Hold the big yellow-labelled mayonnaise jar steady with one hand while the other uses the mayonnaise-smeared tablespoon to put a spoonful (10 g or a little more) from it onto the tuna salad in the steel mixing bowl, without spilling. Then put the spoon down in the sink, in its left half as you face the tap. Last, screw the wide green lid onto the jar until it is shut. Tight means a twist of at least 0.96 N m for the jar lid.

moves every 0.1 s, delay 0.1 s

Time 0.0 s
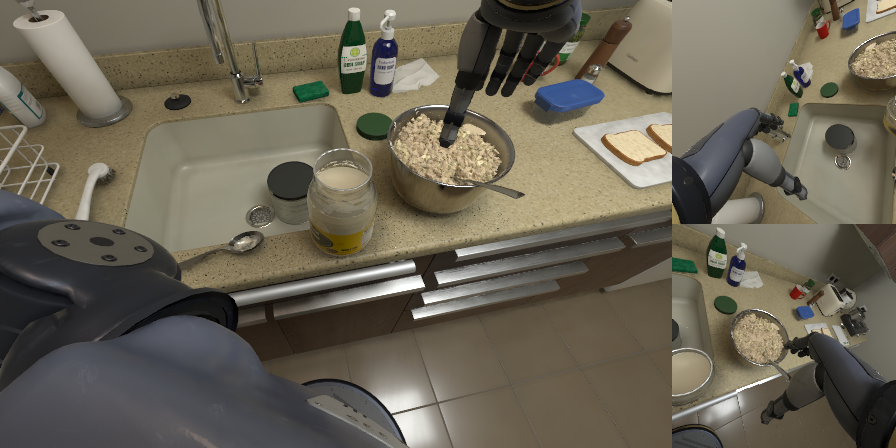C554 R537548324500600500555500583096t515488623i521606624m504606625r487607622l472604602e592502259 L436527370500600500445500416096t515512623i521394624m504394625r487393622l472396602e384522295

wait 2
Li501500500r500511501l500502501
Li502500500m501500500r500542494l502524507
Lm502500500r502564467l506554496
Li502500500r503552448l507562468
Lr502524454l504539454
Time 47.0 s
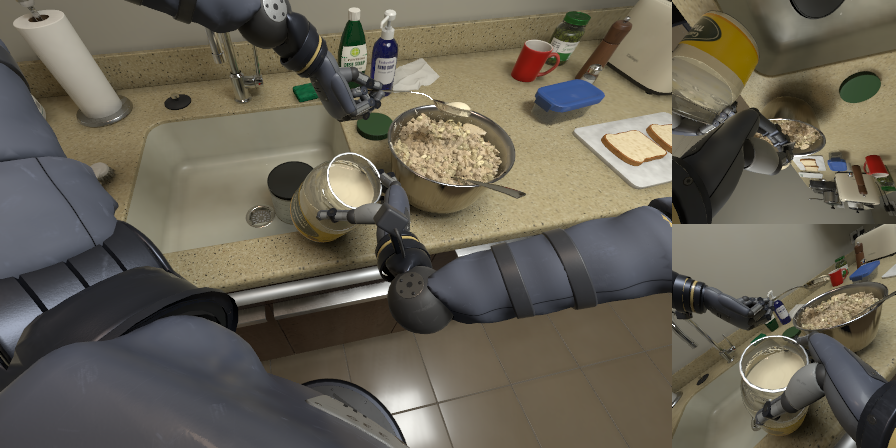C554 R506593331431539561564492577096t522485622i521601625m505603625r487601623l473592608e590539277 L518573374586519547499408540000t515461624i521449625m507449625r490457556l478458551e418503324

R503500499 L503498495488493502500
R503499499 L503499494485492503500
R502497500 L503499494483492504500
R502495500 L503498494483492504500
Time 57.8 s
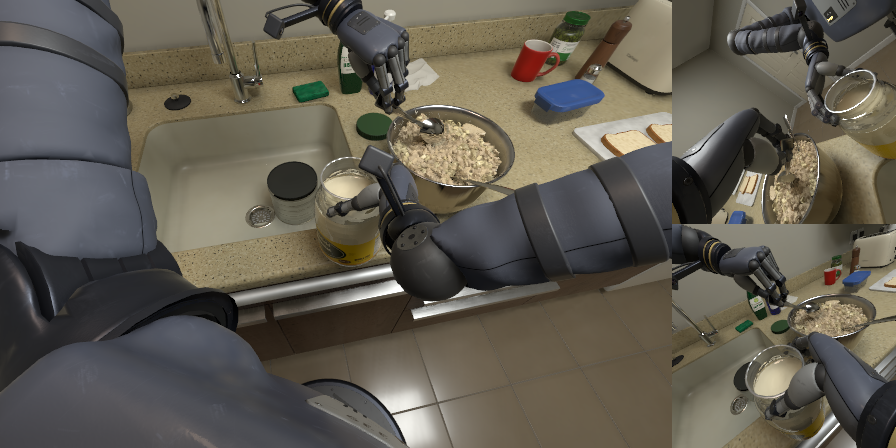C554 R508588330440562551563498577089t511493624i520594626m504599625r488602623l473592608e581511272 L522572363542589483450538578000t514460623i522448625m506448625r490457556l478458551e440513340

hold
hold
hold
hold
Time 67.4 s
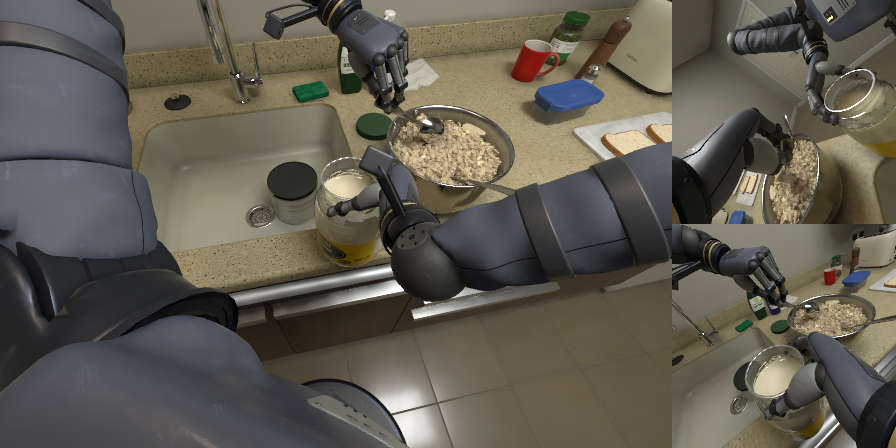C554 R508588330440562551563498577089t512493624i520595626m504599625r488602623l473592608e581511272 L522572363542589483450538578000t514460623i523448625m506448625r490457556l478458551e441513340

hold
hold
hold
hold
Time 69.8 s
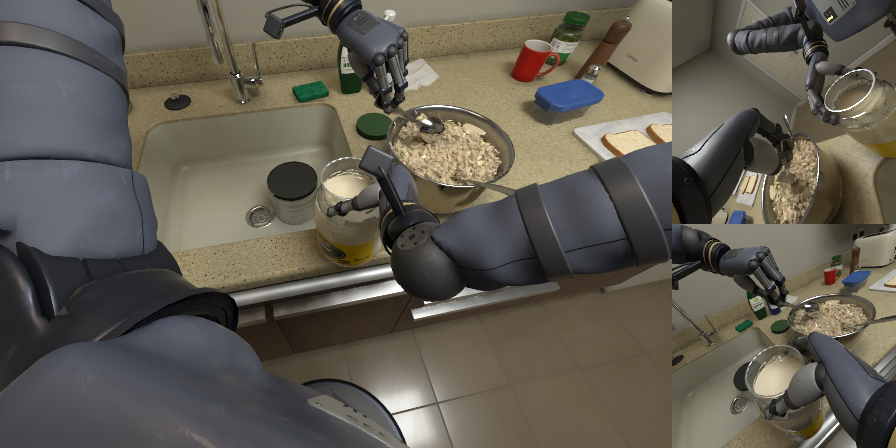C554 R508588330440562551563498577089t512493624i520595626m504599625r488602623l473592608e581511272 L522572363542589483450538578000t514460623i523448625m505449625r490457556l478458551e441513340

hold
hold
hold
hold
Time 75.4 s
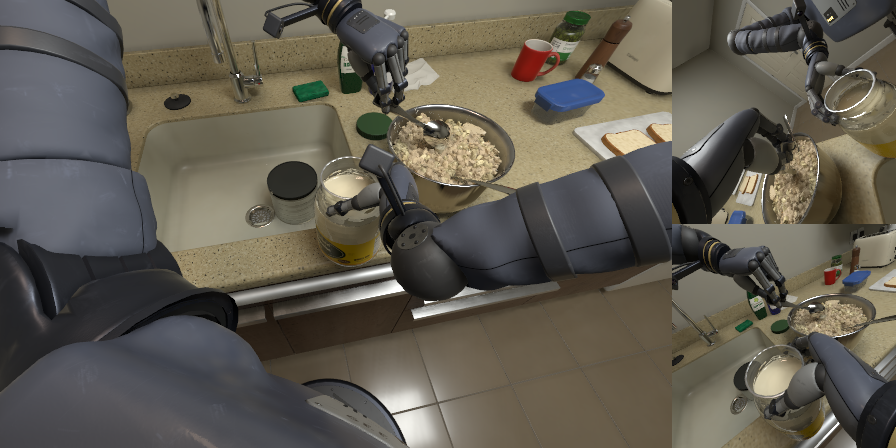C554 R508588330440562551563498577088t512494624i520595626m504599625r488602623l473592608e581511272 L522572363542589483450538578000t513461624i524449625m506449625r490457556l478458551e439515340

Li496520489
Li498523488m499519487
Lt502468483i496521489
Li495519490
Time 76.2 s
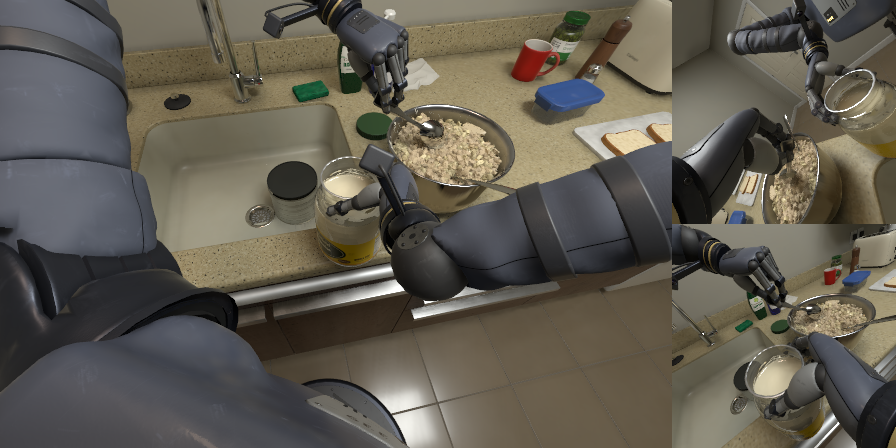C554 R508588330440562551563498577088t512494624i520595626m504599625r488602623l473592608e581511272 L522572363542589483450538578000t515461624i524449625m506450625r490457556l478458551e439515340

Li496519491
hold
hold
hold
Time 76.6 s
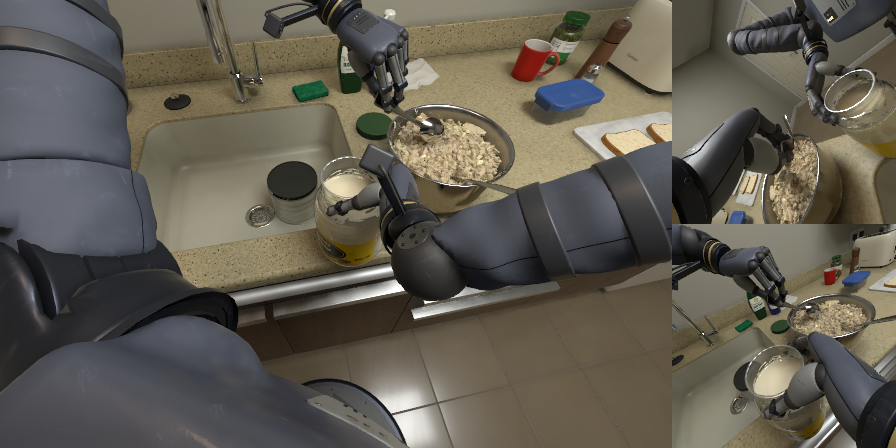C554 R508588330440562551563498577088t512494624i520595626m504599625r488602623l473592608e581511272 L522572363542589483450538578000t515461624i522449625m506450625r490457556l478458551e439515341

hold
hold
hold
hold
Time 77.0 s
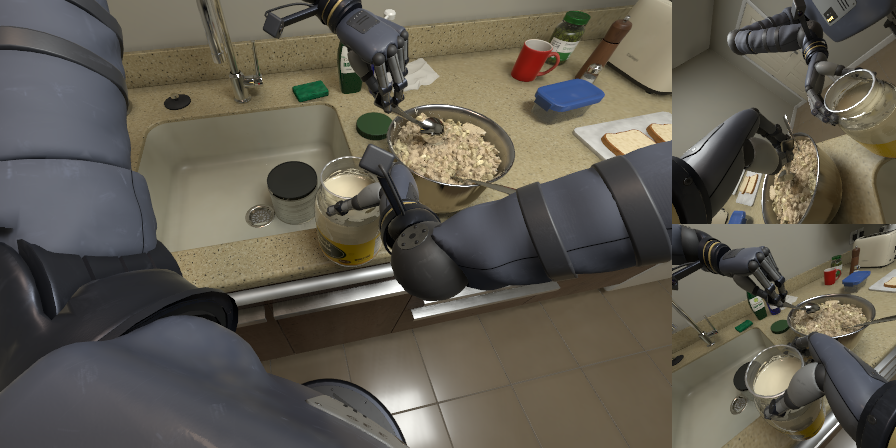C554 R508588330440562551563498577088t512494624i520595626m504599625r488602623l473592608e581511272 L522572363542589483450538578000t515461624i522449625m506450625r490457556l478458551e439515341

hold
hold
hold
hold
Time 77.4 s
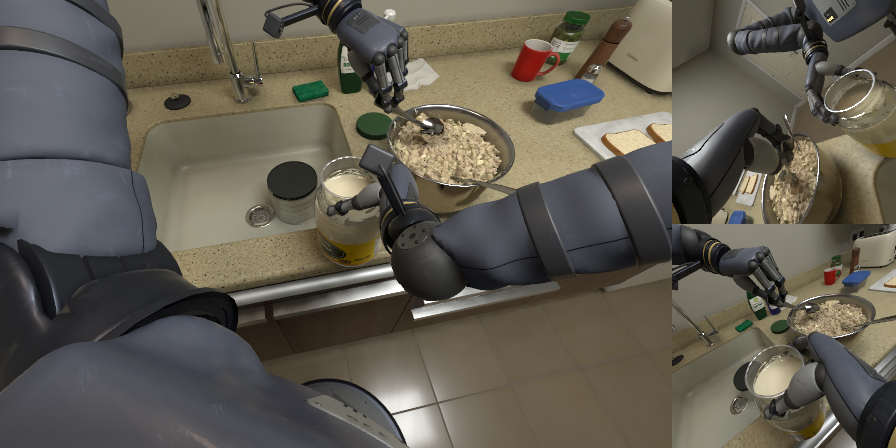C554 R508588330440562551563498577088t512494624i520595626m504599625r488602623l473592608e581511272 L522572363542589483450538578000t515461624i522449625m506450625r490457556l478458551e439515341

hold
hold
hold
hold
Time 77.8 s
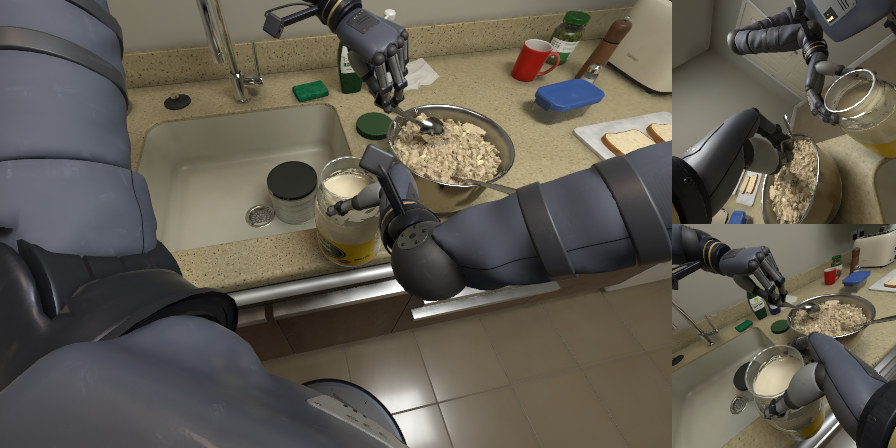C554 R508588330440562551563498577088t512494624i520595626m504599625r488602623l473592608e581511272 L522572363542589483450538578000t515461624i522449625m506450625r490457556l478458551e439515341

hold
hold
Lt502466483i496518490m499518488
hold
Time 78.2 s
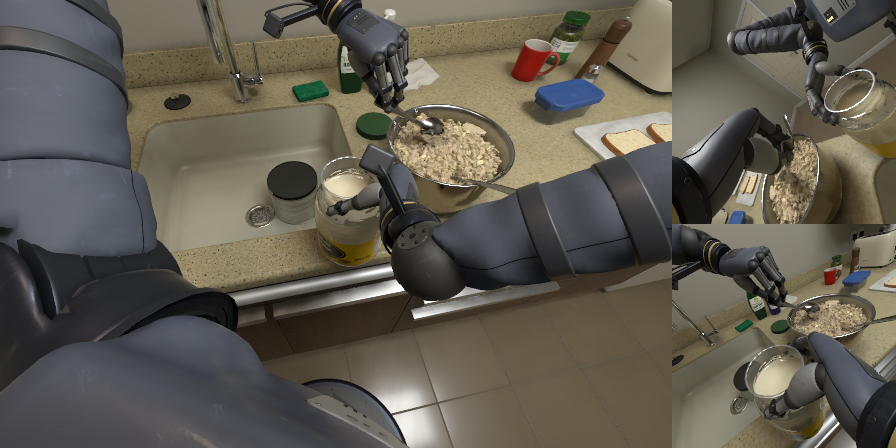C554 R508588330440562551563498577088t512494624i520595626m504599625r488602623l473592608e581511272 L522572363542589483450538578000t515461624i522449625m506450625r490457556l478458551e439515341

hold
Li495516492
Lt502466482i495514493
L499494500
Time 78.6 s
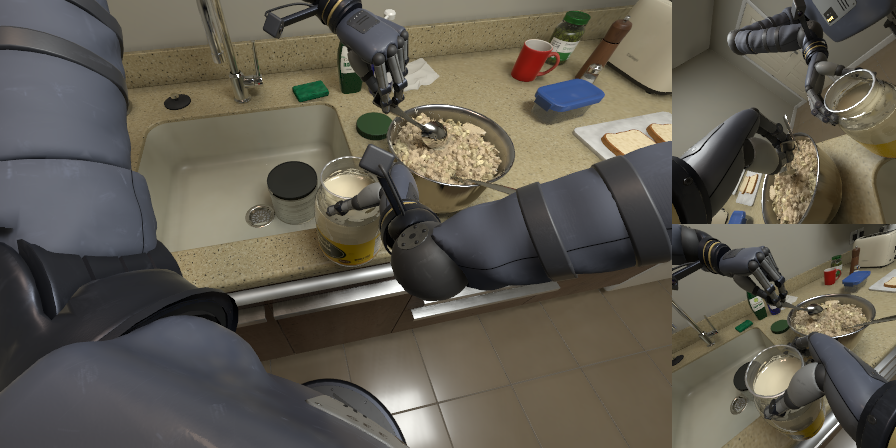C554 R508588330440562551563498577088t512494624i520595626m504599625r488602623l473592608e581511272 L522572363542589483450538578000t514462624i524450625m506450625r490457556l478458551e439515341

L499473500i495516492
L500450500e498485492
L500436500
L499438499i494514493
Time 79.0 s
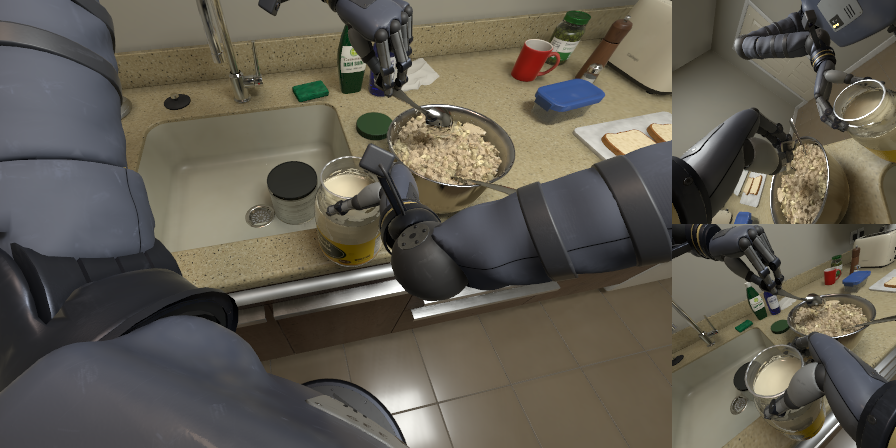C554 R508588330440562551563498577088t512494624i520595626m504599625r488602623l473592608e581511272 L522561363542589483450538578000t514461624i525450625m506449625r490457556l478458551e438511338

L500462499
L500499500
L500557501t504465482i493511495m498520487
L499585501
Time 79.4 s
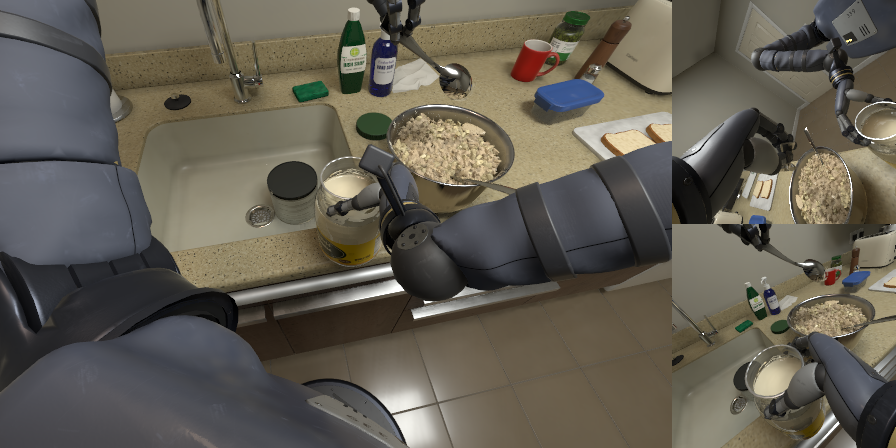C554 R508588330440562551563498577088t512494624i520595626m504599625r488602623l473592608e581511273 L522545363542589484450538578000t514462624i527451624m506449625r490457556l478458551e439506336

L498532501i493513494
L499462500t504466482i494516492
L500436497
L499450497t504467483i495519490
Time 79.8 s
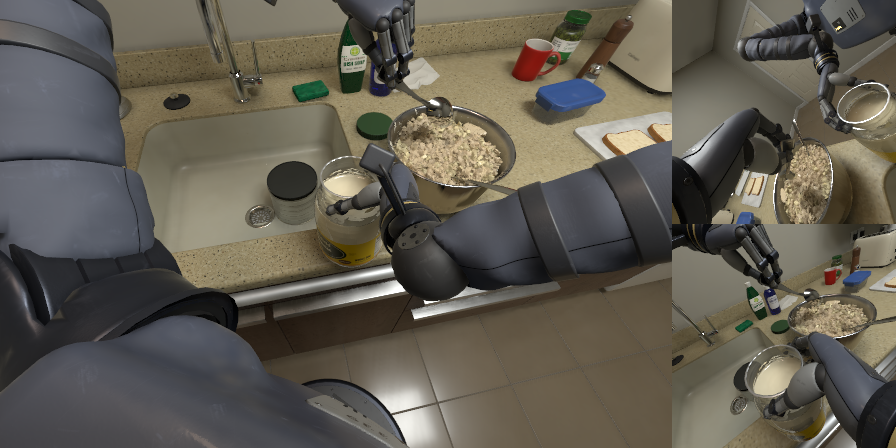C554 R508588329440562550563498578088t513494625i520594626m504599625r488602623l473592608e581511271 L522558363543589483450539578000t514461624i523448625m507449625r490457556l478458551e439510337

L499474500
L499505502
L500557502i494516492m497520486e495521512
L499584501
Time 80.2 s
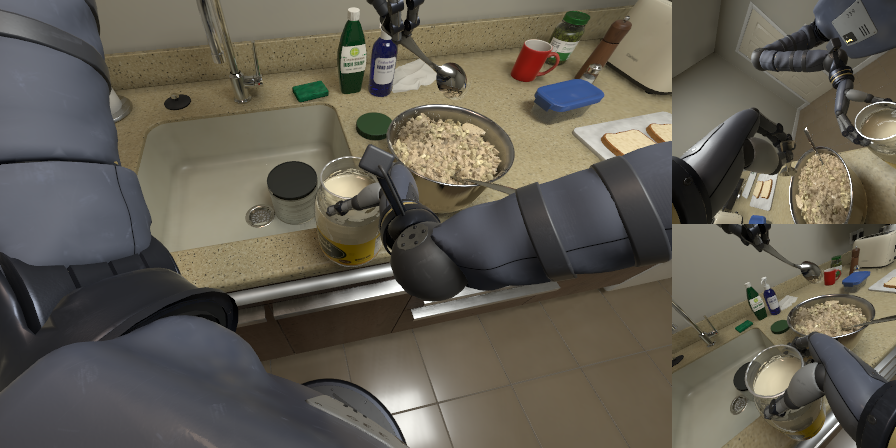C554 R508588330440562551563498577088t512494624i520594626m505599625r488602623l473592608e581511272 L522546363542589484450538578000t514461624i525450625m507449625r490457556l478458551e439506336

L498531500
L499461500
L500436498
L500450497
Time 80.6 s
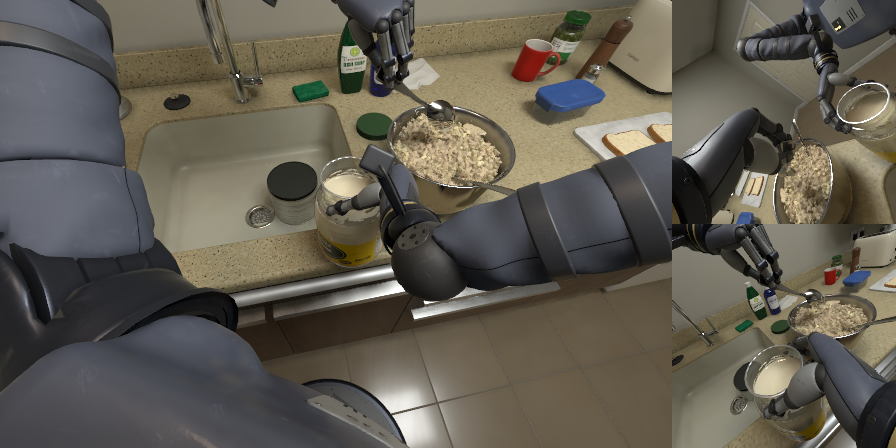C554 R508588329440562550563498578088t513494625i520594626m505599625r488602623l473592608e581511271 L522558363543589483450539578000t514461624i525449625m507449625r490457556l478458551e438510337

L500473500
L499504502
L499559502t505466482
L499594500
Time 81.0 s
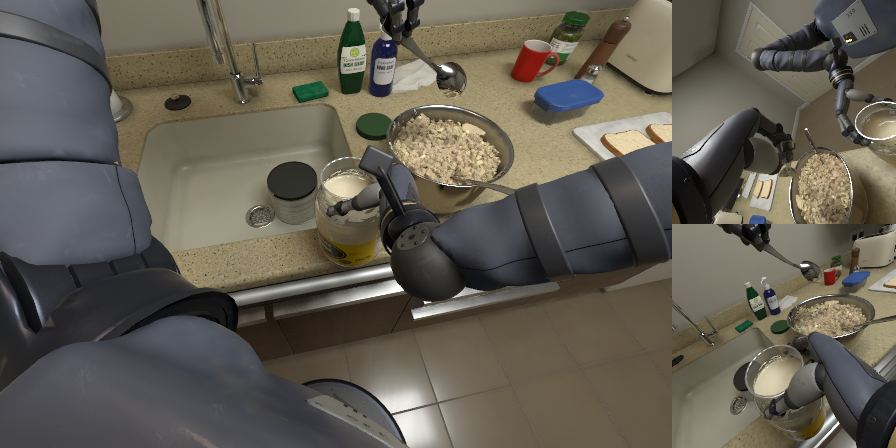C554 R508588330440562551563498577088t512494624i520594626m505599625r488602623l473592608e581511272 L522546363542589484450538578000t514461624i525449625m507449625r490457556l478458551e439506336

L498569500
L499523500
L499500499
hold
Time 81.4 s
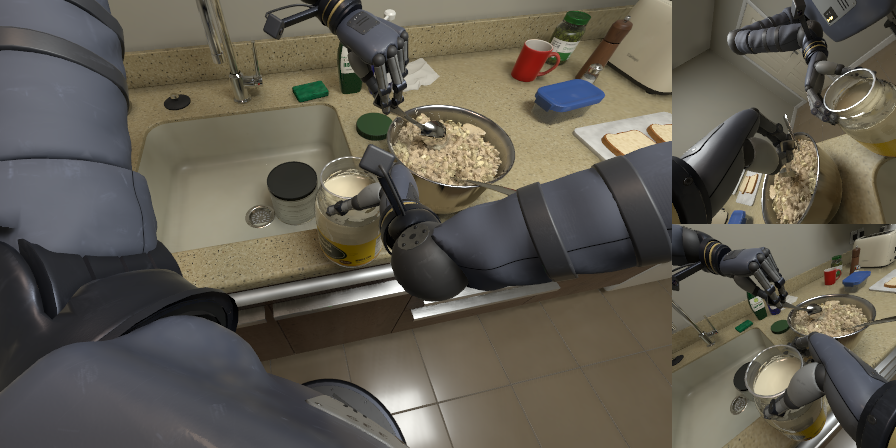C554 R508588329440562551563498578088t513494625i520594626m505599625r488602623l473592608e581511272 L522572363542589483450538578000t514461624i525449625m507449625r490457556l478458551e439515340

hold
hold
hold
hold
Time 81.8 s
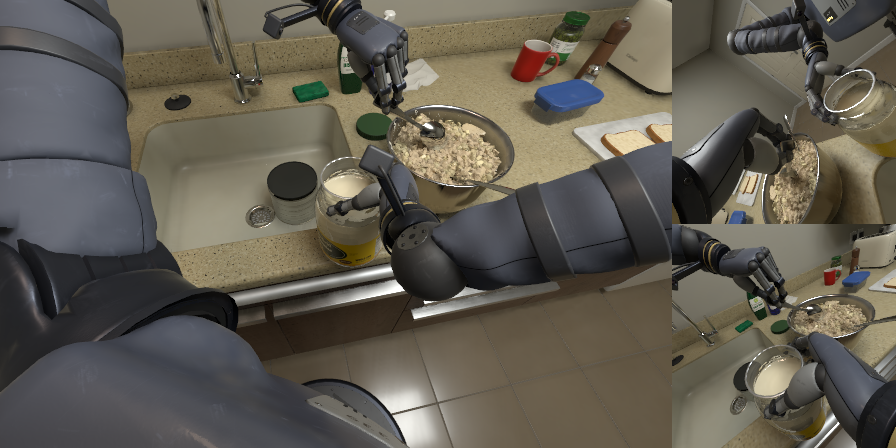C554 R508588330440562551563498577088t512494625i520594626m505599625r488602623l473592608e581511272 L522572363542589484450538578000t514461624i525449625m507449625r490457556l478458551e439515341

hold
hold
Lt506466482i494517491
hold
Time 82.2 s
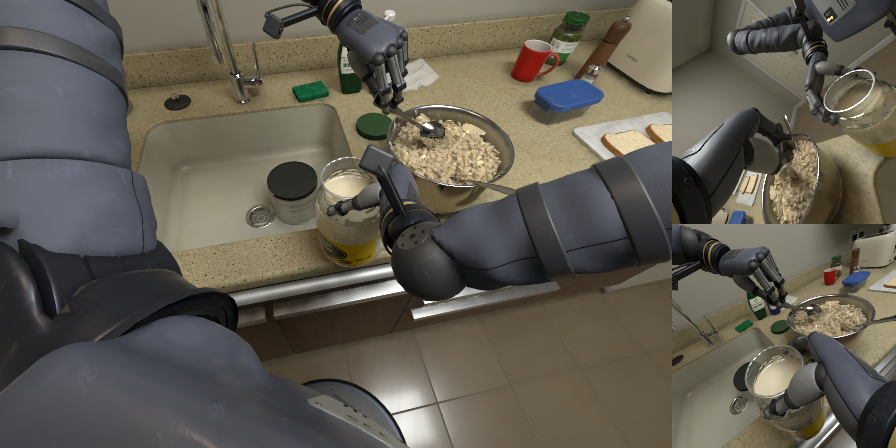C554 R508588330440562551563498577088t512494625i520594626m505599625r488602623l473592608e581511272 L522572363542589484450538578000t514461624i525449625m507449625r490457556l478458551e439515341

hold
hold
hold
hold
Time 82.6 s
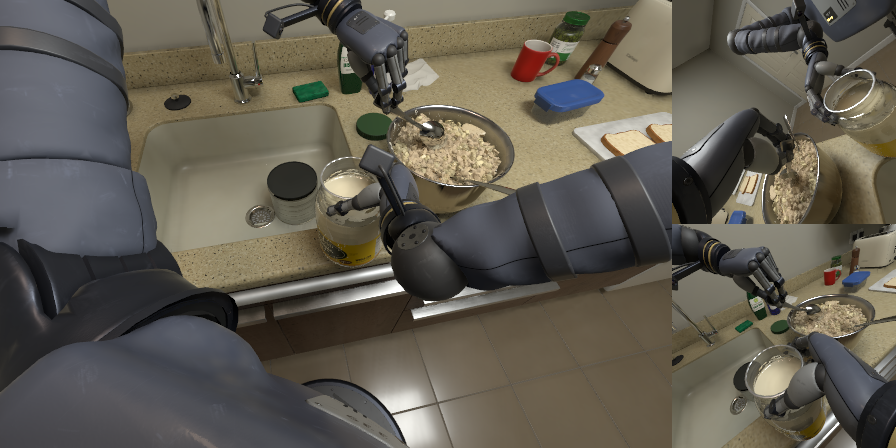C554 R508588330440562551563498577088t512494625i520594626m505599625r488602623l473592608e581511272 L522572363542589483450538578000t515461624i524449625m507449625r490457556l478458551e439515341

hold
hold
hold
hold
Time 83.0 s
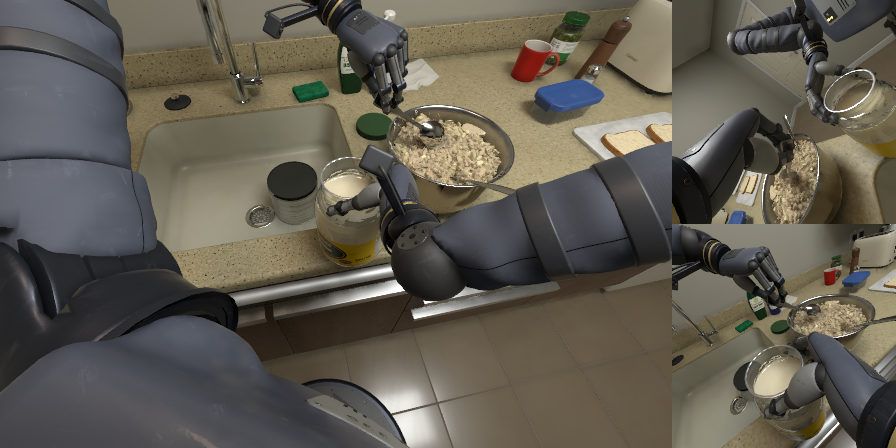C554 R508588330440562551563498577088t512494625i520594626m505599625r488602623l473592608e581511272 L522572363542589483450538578000t515461624i524449625m507449625r490457556l478458551e439515341

hold
hold
hold
hold
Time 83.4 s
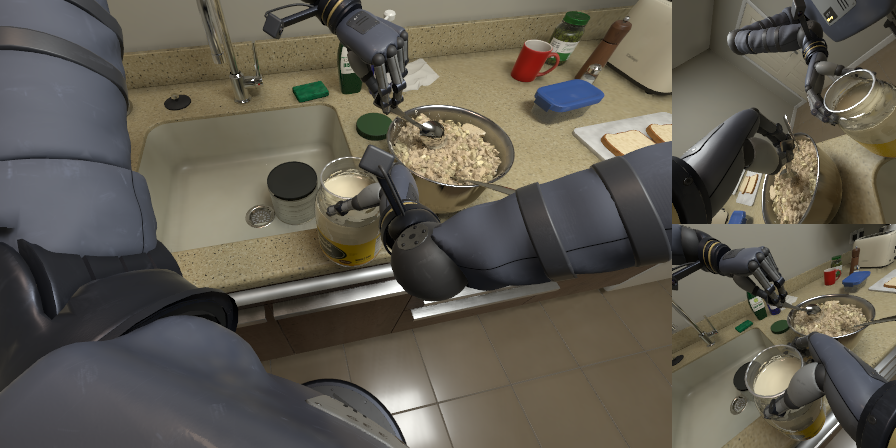C554 R508588330440562551563498577088t512494625i520594626m505599625r488602623l473592608e581511272 L522572363542589483450538578000t515461624i524449625m507449625r490457556l478458551e439515341

hold
hold
hold
hold
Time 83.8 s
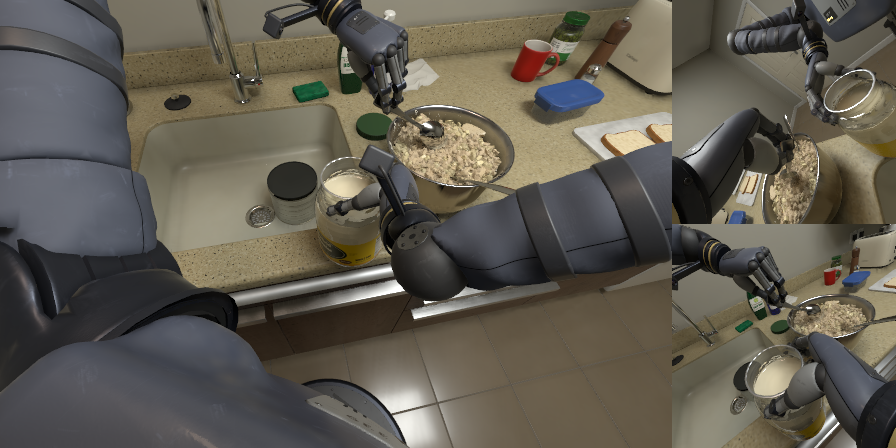C554 R508588330440562551563498577088t512494625i520594626m505599625r488602623l473592608e581511272 L522572363542589483450538578000t515461624i524449625m507449625r490457556l478458551e439515341

hold
hold
hold
hold
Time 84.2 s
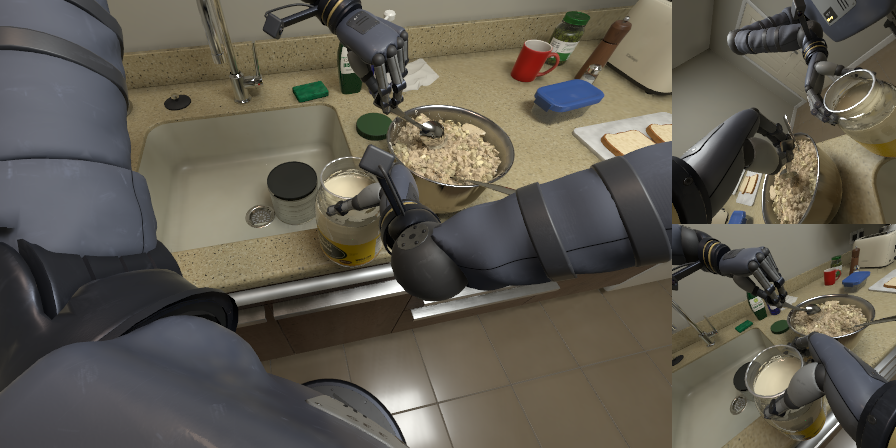C554 R508588330440562551563498577088t512494625i520594626m505599625r488602623l473592608e581511272 L522572363542589483450538578000t515461624i524449625m507449625r490457556l478458551e439515341

hold
hold
hold
hold
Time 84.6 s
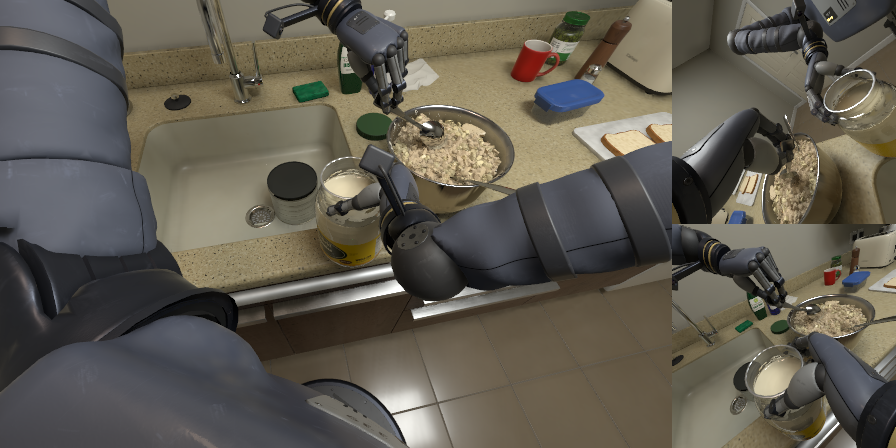C554 R508588330440562551563498577088t512494625i520594626m505599625r488602623l473592608e581511272 L522572363542589483450538578000t515461624i524449625m507449625r490457556l478458551e439515341

hold
hold
hold
hold
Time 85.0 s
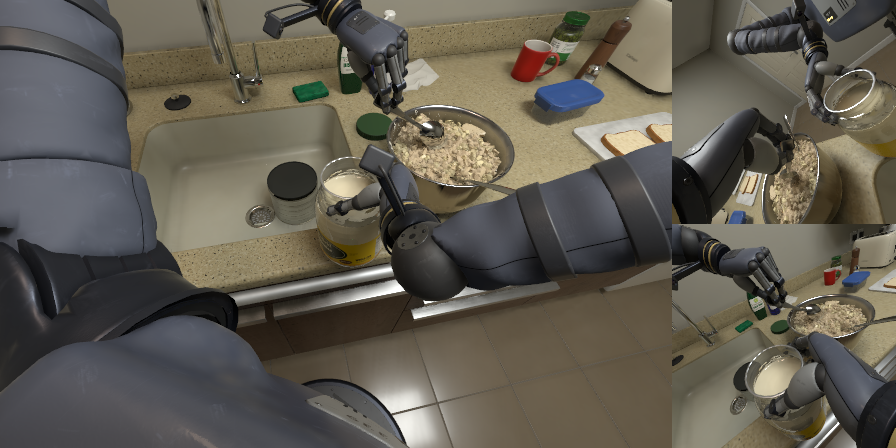C554 R508588330440562551563498577088t512494625i520594626m505599625r488602623l473592608e581511272 L522572363542589483450538578000t515461624i524449625m507449625r490457556l478458551e439515341

hold
hold
hold
hold
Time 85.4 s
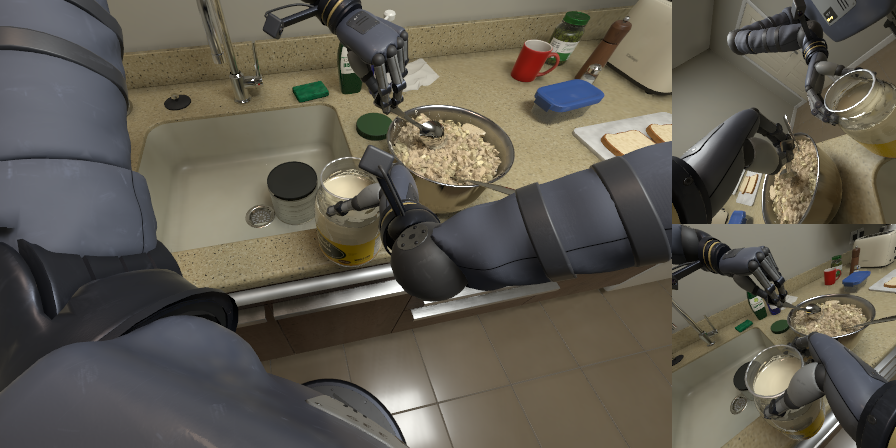C554 R508588330440562551563498577088t513494625i520595626m505599625r488602623l473592608e581511272 L522572363542589483450538578000t515461624i524449625m507449625r490457556l478458551e439515341

hold
hold
hold
hold
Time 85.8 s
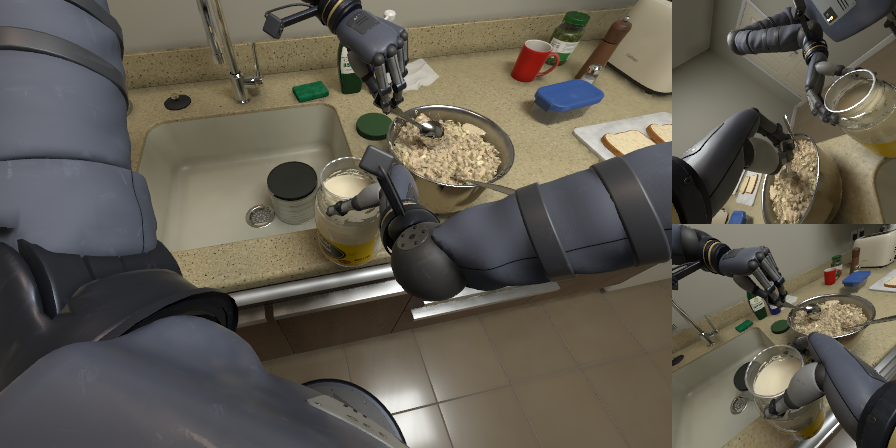C554 R508588330440562551563498577088t513494625i520594626m505599625r488602623l473592608e581511272 L522572363542589483450538578000t515461624i524449625m507449625r490457556l478458551e439515341

hold
Lt507466482
hold
hold
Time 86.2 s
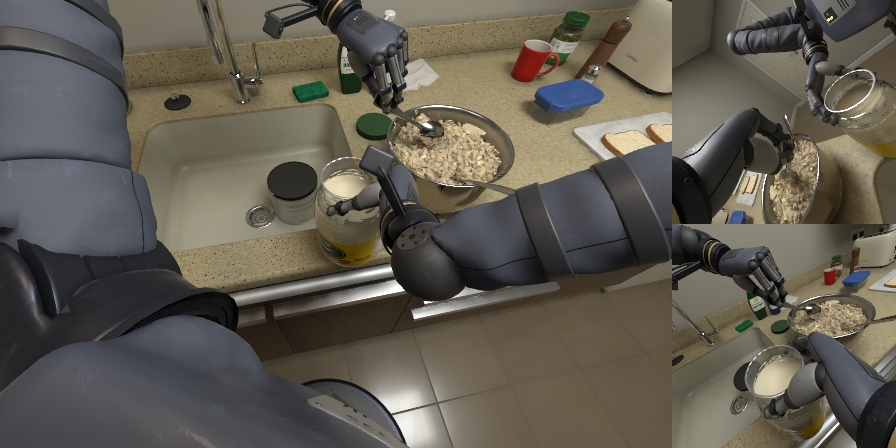C554 R508588330440562551563498577088t513494625i520594626m505599625r488602623l473592608e581511272 L522572363542589483450538578000t515461624i524449625m507449625r490457556l478458551e439515341

hold
R500497499
hold
hold
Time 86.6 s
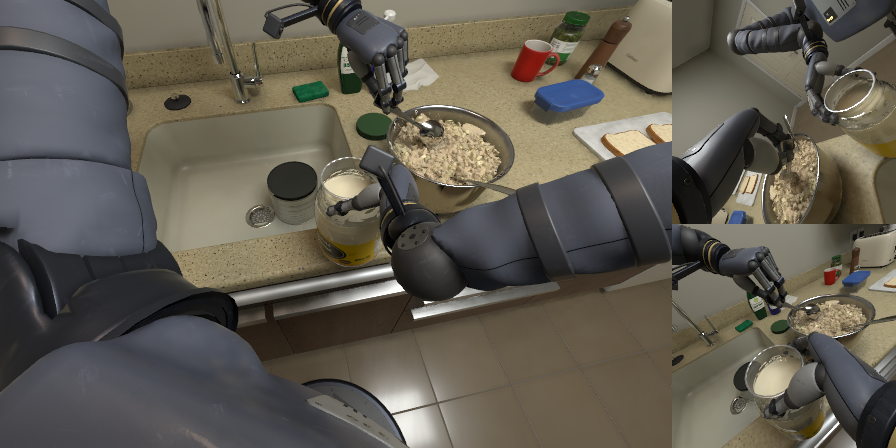C554 R508588329440562551563498577088t512494625i520594626m504599625r488602623l473592608e581511272 L522572363542589483450538578000t515461624i524449625m507449625r490457556l478458551e439515341

hold
hold
R501497498
R501497498
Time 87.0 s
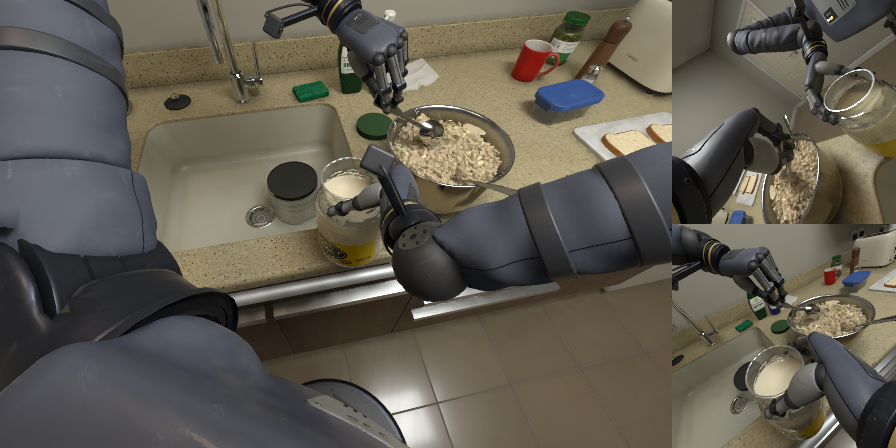C554 R508588329440562551563498578088t512494625i520594626m504599625r488602623l473592608e581511272 L522572363542589483450538578000t515461624i524449625m507449625r490457556l478458551e439515340

hold
hold
hold
hold
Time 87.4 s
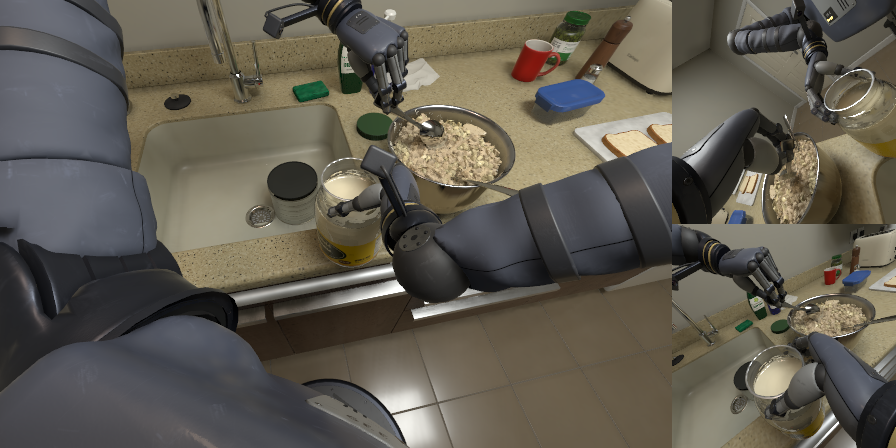C554 R508588329440562550563498578088t511494624i519594626m504599625r487602623l473592608e581511271 L522572363542589483450538578000t515461624i524449625m507449625r490457556l478458551e439515340

Le504496499
Le508491497
R500499499i501478500m500484499r500498500l500498501 Le509490497
Rt504530503i501488500m500491499r500503498l500504498 L496497498503502499500
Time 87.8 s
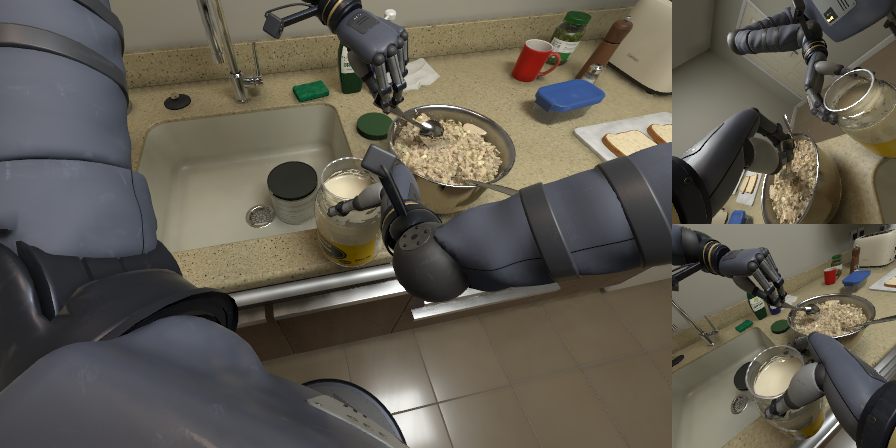C554 R508588329440562551563498577088t511494624i519594626m504599625r487602623l473592608e582511271 L522572363542589483450538578000t515461624i524449625m507449625r490457556l478458551e441513339

Rt504500500i501510496m500508496r500513493l498517491 L490495498507504497500
Rt504480491i502526488m500520491r500517491l498525484 L483493499511506496500
Rt503472485i502525488m500524488r500520489l498525482 L478491499514508495500
Rt505472483i501522488 L476490498515510494500
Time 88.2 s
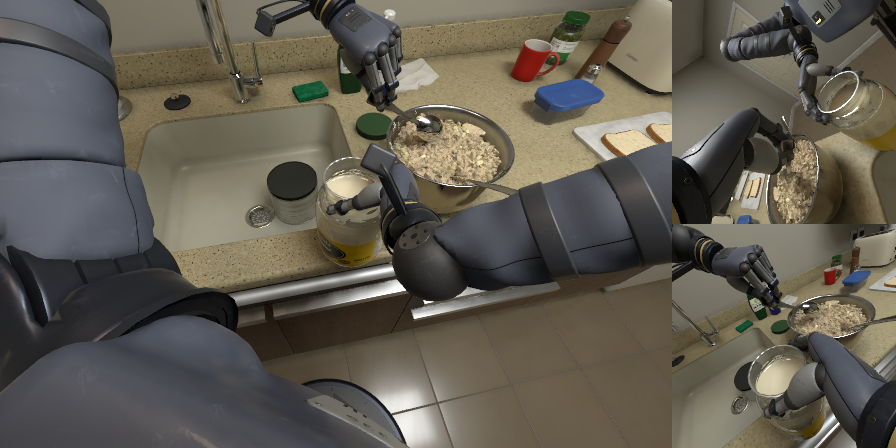C554 R508587329439561551563498578096t514491624i520604622m504607622r487613617l472605602e581511272 L518570363545589489455532583000t515461624i524449625m507449625r490457556l478458551e437510338

Rt499488491i500510494m500510494r500508495 L476490498515510494500
Rt499498498m500503498l499505495 L470493499515510495500
Ri500501500l499504496 L462498499515510495500
R502504497501500501500t500501501r500500499l499504496 L454504499513511495500
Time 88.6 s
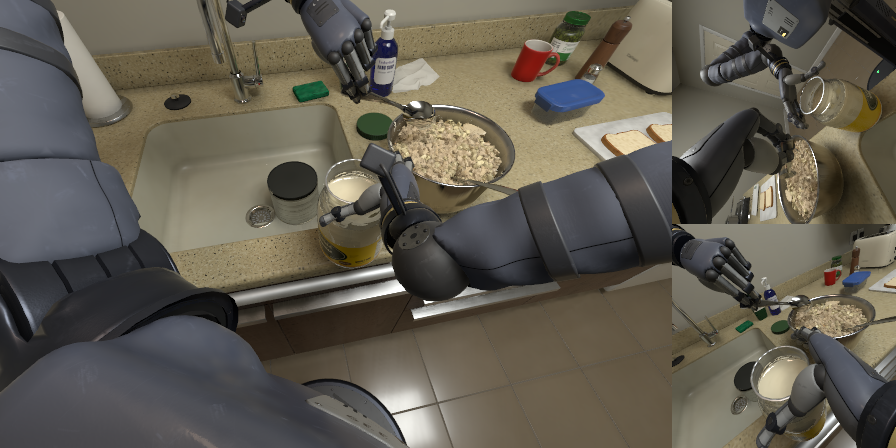C554 R508587329440562551563498577096t516466610i521626611m504626612r487626609l471618591e581511272 L507566363551586502470515594000t515461624i524449625m507449625r490457556l478458551e426509332

R504508495503500502500t500501500e509516504 L448509500511510496500
R508509492505501504500e518526505 L445512501510510497500
R512509488507501505500e522529503 L445513501510510498500
R513509488508501506500 L445513500510510498500e464527481
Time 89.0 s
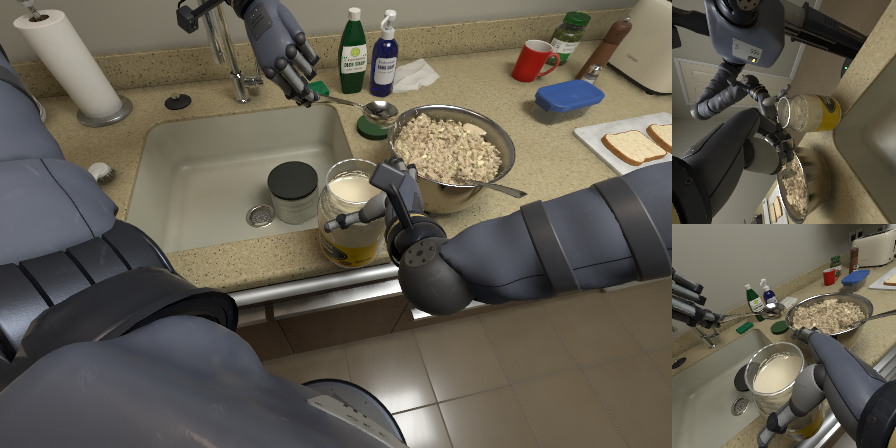C554 R510590328438558553564497577096t515468610i521626611m504626612r487626608l470622587e586517273 L486570363558581509486499599000t515461624i524449625m507449625r490457556l478458551e409515325

R510511489508501507500 L445513500510510498500e467528480
R505512493509502508500 L444514500509510497500e471532482
R501514496509502508500 L446518502508511497500e478523483
R499514499509501508500 L448523503507513498500e486512486
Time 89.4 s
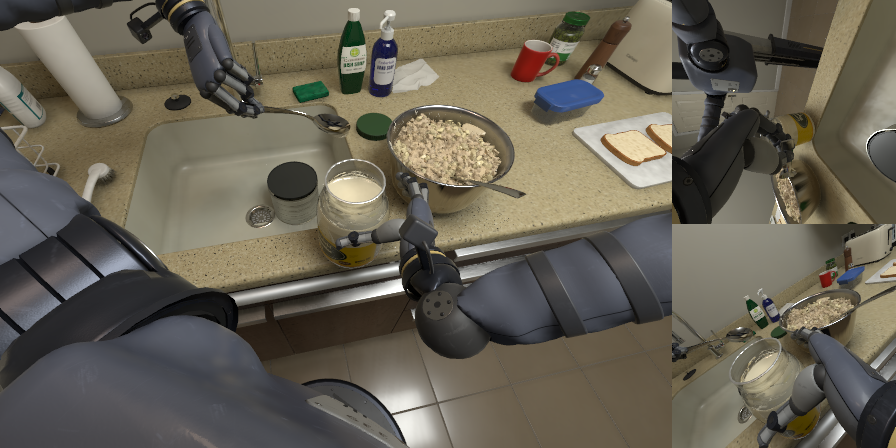C554 R514594324434544561566494575096t515468610i521626611m504626612r487626608l470622587e591529275 L463575364564576512500484599000t515461624i524449625m507449625r490457556l478458551e394529317

R500514499509501508500 L449525504507514498500e492503490
R500515498509501507500 L452530505506515498500
R500514498509502507500e500537503 L454533506505517498500
R499512499507501506500e505536498 L456537507504518497500e501510504
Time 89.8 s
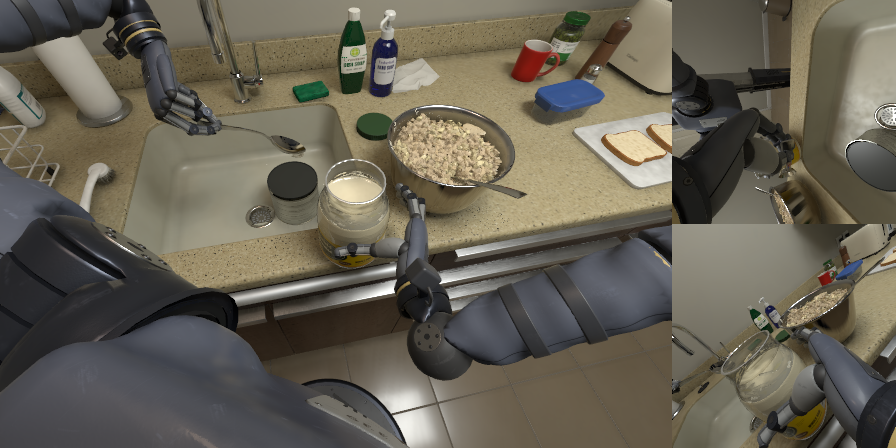C554 R514600323431528567568491573096t515468610i521626611m504626612r487626608l470622587e591544278 L442586365569572506519474595000t515461624i524449625m507449625r490457556l478458551e389533313

R500509500505501505500e506530496 L457539508504518497500e501527509
R501505500503501503500e503518497 L460541508504518498500
L463543508504518498500
L467544506503516498500
